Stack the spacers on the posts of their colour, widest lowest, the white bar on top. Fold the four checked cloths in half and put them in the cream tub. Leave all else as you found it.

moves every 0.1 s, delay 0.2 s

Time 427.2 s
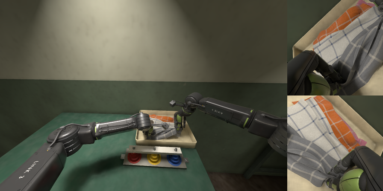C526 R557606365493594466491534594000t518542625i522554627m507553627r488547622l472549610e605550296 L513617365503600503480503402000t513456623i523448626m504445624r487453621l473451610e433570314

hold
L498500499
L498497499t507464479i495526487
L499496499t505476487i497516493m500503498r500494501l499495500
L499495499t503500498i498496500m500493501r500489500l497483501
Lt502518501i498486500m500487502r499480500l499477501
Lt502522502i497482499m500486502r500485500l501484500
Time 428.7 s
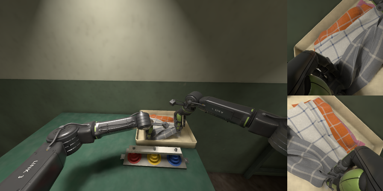C526 R557604366493594467491532594000t518542625i522554627m507553627r488547622l472549610e605548295 L513616364503600502480503402030t515476624i521431625m504430625r488430622l472428610e433569314

R499494500501500500500 L506498498501501500500
R498494500 L505498498502501500500
R498495500501500500500 L503499498
R498495500 L502499499
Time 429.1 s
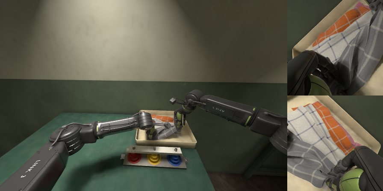C526 R556602366493595469491530595000t518542625i522554627m507553627r488547622l472549610e605548295 L515615364502600503479504402030t515476624i521431625m504430625r488430622l472428610e435569315

R499497500501500500500 L501499499
hold
hold
hold
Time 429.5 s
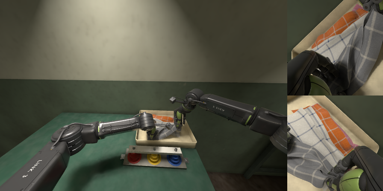C526 R556601367493595470491529595000t518542625i522554627m507553627r488547622l472549610e605547295 L516615364502600504479504402030t515476624i521431625m504430625r488430622l472428610e436570315

Lt500507500i500493500m500493500r500493500l500492500
L499499497
L499499496i500494500r500494500
L499499496
L499499496
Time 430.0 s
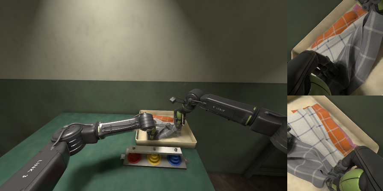C526 R556601367493595470491529595000t518542625i522554627m507553627r488547622l472549610e605547295 L516615363502600504479504402043t515482624i521424625m504424625r488423622l472421610e436570315

hold
L499499498
hold
hold
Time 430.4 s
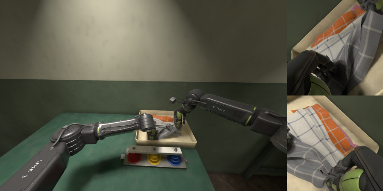C526 R556601367493595470491529595000t518542625i522554627m507553627r488547622l472549610e605547295 L516615362502600504479504402044t515483624i521424625m504423625r488423622l472421610e435570315

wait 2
L499500499
L499502499
L499503499
L499502500
L499502500
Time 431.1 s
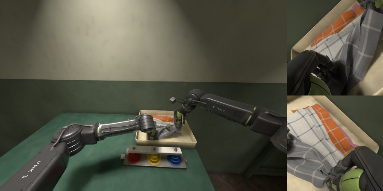C526 R556601367493595470491529595000t518542625i522554627m507553627r488547622l472549610e605547295 L516617362502600504479504402044t515483624i521424625m504423625r488423622l472421610e435570314

L499502499
hold
L499502499t500501500i500499500
L499503499
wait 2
Lt500495500i500504500m500505500r500505500l501503499
hold
Li500504500m500505500r500505500l500504500
